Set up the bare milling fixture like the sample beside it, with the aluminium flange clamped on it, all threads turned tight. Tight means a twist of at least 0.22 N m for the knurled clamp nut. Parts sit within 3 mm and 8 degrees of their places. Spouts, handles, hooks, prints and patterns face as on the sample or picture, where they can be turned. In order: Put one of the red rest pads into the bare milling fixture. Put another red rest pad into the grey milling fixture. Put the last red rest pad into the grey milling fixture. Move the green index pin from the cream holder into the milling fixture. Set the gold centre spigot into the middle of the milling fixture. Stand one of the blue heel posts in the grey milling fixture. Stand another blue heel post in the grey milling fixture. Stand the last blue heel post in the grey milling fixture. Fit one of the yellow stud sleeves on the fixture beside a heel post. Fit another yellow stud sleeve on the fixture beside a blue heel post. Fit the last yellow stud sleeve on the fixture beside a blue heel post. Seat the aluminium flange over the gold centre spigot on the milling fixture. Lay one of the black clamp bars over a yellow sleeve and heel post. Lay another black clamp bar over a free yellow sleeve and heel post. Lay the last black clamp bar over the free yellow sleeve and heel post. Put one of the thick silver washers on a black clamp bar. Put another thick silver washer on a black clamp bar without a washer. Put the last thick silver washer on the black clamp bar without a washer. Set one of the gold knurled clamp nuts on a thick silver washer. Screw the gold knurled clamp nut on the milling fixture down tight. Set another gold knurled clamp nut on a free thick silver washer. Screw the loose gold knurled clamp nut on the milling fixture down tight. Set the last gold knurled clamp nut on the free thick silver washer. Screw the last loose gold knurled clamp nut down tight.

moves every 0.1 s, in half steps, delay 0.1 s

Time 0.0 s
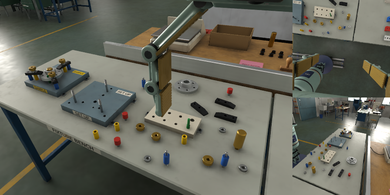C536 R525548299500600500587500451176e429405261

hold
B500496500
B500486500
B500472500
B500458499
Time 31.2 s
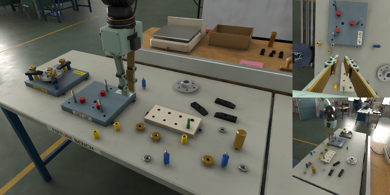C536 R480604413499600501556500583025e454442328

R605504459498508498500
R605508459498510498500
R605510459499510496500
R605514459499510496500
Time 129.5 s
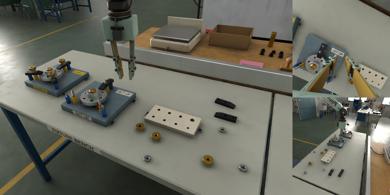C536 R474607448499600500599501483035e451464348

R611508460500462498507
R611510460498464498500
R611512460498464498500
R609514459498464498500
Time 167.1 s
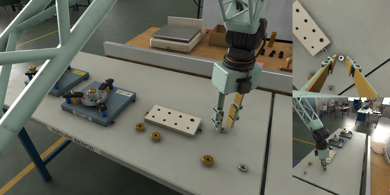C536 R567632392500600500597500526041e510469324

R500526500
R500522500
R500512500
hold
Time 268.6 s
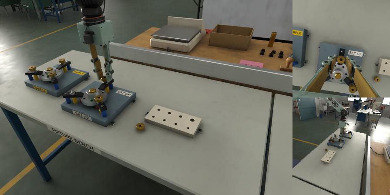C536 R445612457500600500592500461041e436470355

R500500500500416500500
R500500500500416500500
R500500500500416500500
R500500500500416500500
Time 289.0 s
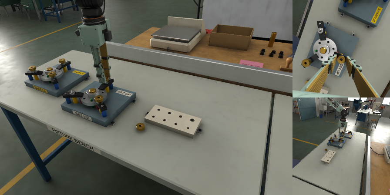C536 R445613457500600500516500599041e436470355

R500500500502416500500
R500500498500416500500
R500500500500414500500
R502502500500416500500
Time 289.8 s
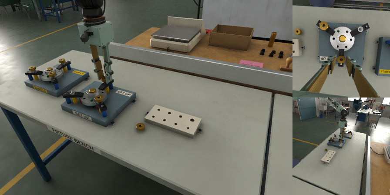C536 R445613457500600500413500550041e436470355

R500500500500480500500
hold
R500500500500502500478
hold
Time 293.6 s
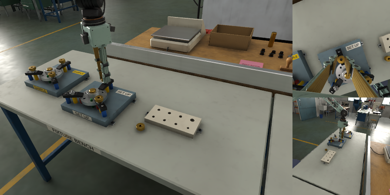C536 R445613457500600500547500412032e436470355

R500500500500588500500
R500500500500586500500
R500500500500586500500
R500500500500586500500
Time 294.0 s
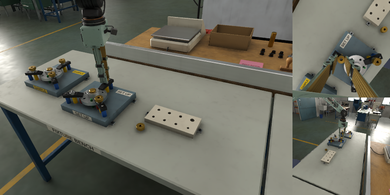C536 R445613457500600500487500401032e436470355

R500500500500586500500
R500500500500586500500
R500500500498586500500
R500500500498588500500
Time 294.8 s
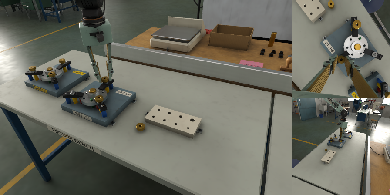C536 R445614457500600500402500478032e436470355

hold
hold
hold
R500500500500488500500
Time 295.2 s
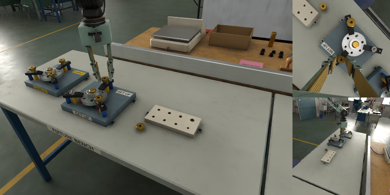C536 R445614457500600500401500487041e436470355

R500500500502470500500
R500500498502446502500
R500498498500428500500
R500500500500418500500
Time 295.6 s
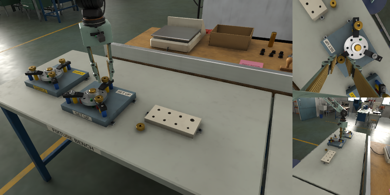C536 R445613457499600500408500461041e436470355

R498500502500414500500
R500500500500414500500
R500500500500414500500
R500500500500416500500
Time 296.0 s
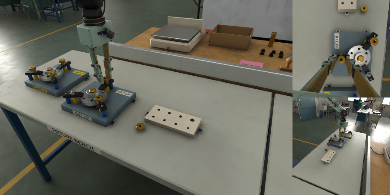C536 R445613457500600500447500415041e436470355

R502500500500416500500
R500500500500416500500
R500500500500414500500
R500500500500414500500
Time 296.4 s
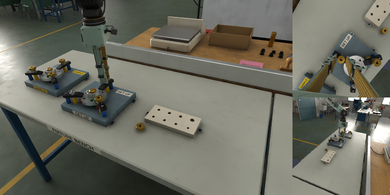C536 R445613457500600500504500400041e436470355

R500500500500416500500
R500500500500416500500
R500500500500416500500
R500500500500414500500
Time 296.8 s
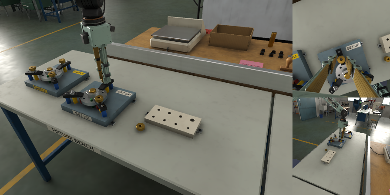C536 R445613457500600500561500421041e436470355

R500500500500416500500
R500500500500416500500
R500500500500416500500
R500500500500416500500
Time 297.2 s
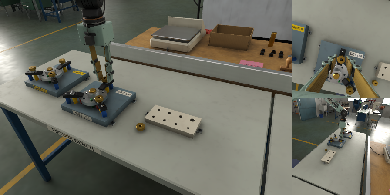C536 R445613457500600500595500469041e436470355

R500500500500420502500
R500500500500448502500
hold
hold
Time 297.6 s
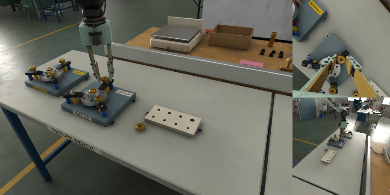C536 R445613457499600500599501515041e436470355

R500500500500502500478
hold
hold
hold
hold
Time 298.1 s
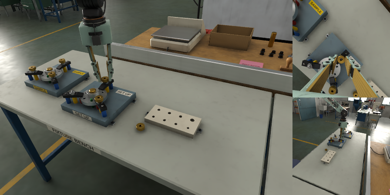C536 R445613457499600500599501514033e436470355

hold
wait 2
R500500500500528500500
R500500500500558500500
R500502500500572500500
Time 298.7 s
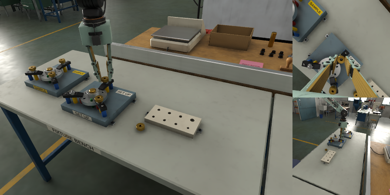C536 R445613457499600500600501508032e436470355

R500502500500572498500
R500502500500572498500
R500502500500572500500
R500500500500572500500
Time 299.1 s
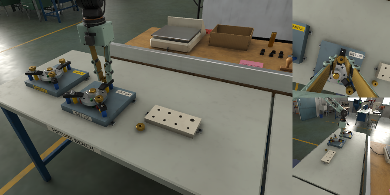C536 R445613457500600500590500457032e436470355

R500500500498572500500
R500500500500574500500
R500502500500572500500
R500502500500572500500
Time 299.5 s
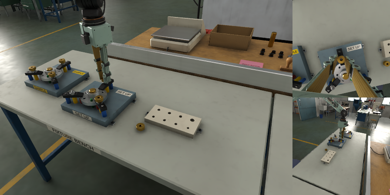C536 R445613457500600500557500418032e436470355

R500502500500570502500
R500502500500558502500
R500500500500542500500
R500500500500534500500
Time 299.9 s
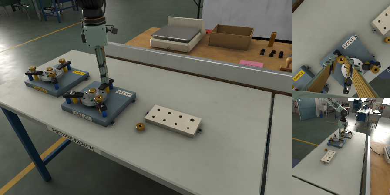C536 R445613457499600500513500401032e436470355

R500500500500532500500
R500500500500532500500
R500500500500532500500
R500500500500534500500
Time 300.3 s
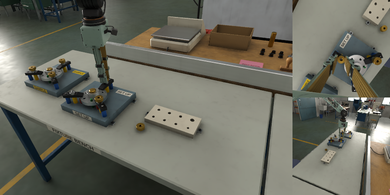C536 R445613457499600500489500401032e436470355

R500500500500534500500
R500500500500534500500
R500500500500534500500
R500500500498534500500
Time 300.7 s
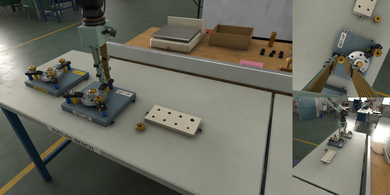C536 R445613457500600500467500406032e436470355

R500500500498534500500
R500500500500528500500
R500500500502520500500
R500500500500514500500
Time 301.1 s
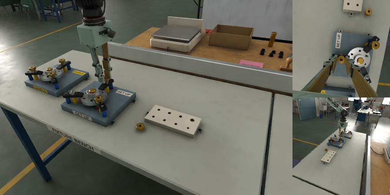C536 R445613457500600500448500415033e436470355

R500500500498514500500
R500500500500514500500
R500500500502514500500
R500500500500514500500
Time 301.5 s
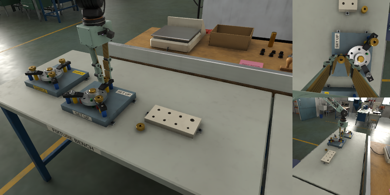C536 R445614457500600500441500419033e436470355

R500500500498514500500
R500500500500512500500
R500500500502512500500
R500500500500514500500
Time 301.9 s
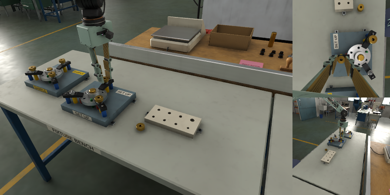C536 R445614457500600500435500424033e436470355

R500500500498514500500
R500500500500522500500
R500500500502530500500
R500500500500534502500
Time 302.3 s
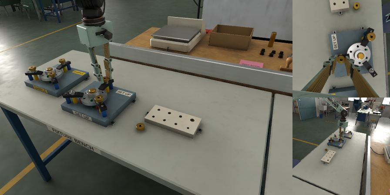C536 R445614457500600500427500431033e436470355

R500500500498534502500
R500500500500534500500
R500500500502532498500
R500500500500522500500
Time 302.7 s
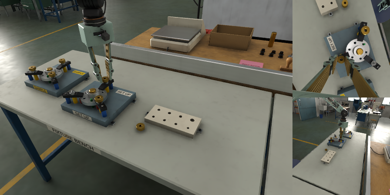C536 R445614457499600500414499450033e436470355

R500500500498490502500
hold
hold
R500500500500498500500
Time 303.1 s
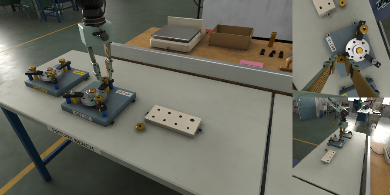C536 R445614457499600500413499451033e436471355

hold
R500500500498502500500
R500500500500510498500
R500500500500514498500
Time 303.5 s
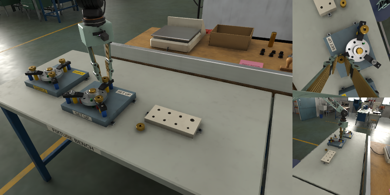C536 R445614457500600499413499450032e436471356

hold
hold
hold
R500500500500502500510
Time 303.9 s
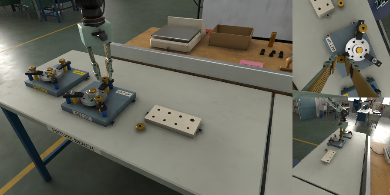C536 R445614457500600499411500455032e436471355

hold
hold
hold
R500492500
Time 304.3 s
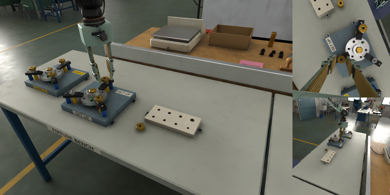C536 R445614457501600499411500455043e436471355

R500478500
R505464491500492500500
R518460476500476500500
R535468455500456502500
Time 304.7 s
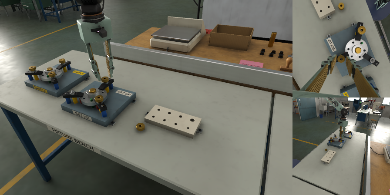C536 R445609456501600500412500452043e436468354

R550484435500438502500
R558500422498428502500
R559510416498424500500
R559516416498424500507
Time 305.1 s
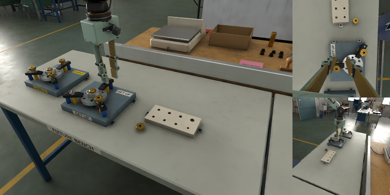C536 R455606443500600500442500419043e441458346

R561518416498424500500
R561522418496424499500
R561526418496424499500
R561530418496424499500
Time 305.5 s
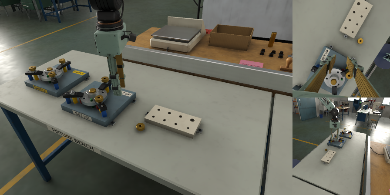C536 R467611425500600501493501400050e448450338

R561530418496424499500
R558536420496424499500
R556542419498424498500
R551548429498432498500
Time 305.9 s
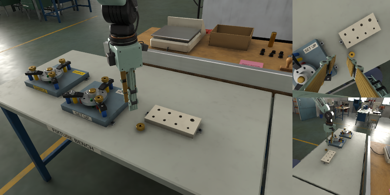C536 R480618409499600500545501411050e456446332

R541546443498444498500
R527544466496462499500
R513534482496480499500
R503522494
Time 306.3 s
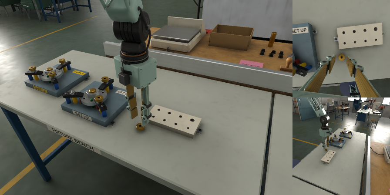C536 R487627398499600500574501432050e463447331

R500510500498498498500
R500504502
hold
hold
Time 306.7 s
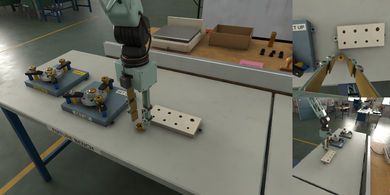C536 R487629398500600499575499434050e464449333

hold
R498506500502502500500
R498514500
R498524500
R498530500
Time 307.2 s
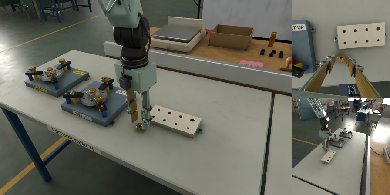C536 R487630398500600500574500433050e464450333

R500526500
R500516500
hold
hold
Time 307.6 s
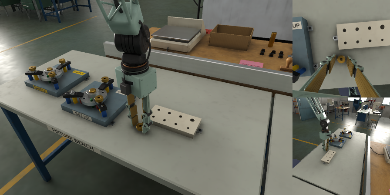C536 R487635398500600500574500433050e465453336

R500500500
R500500500500500500472
hold
hold
hold
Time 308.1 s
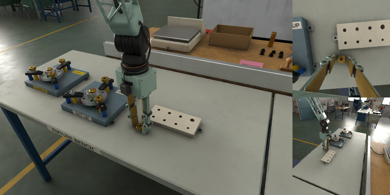C536 R487635398500600500574500433048e465453336

hold
hold
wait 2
R500484500
R498464500500498500500
